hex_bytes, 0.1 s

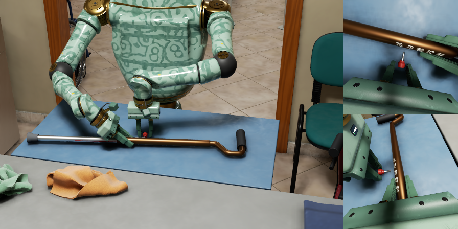R -157 963 1590, 75 65 -5, -6 0 -100, 24. L -107 964 1651, 1 100 4, -100 1 6, 30. Base. Camera 1780, 0 47 88, 100 1 0

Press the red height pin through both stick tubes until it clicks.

800800800800800800DF47F78097F48088C9803BAF800800800
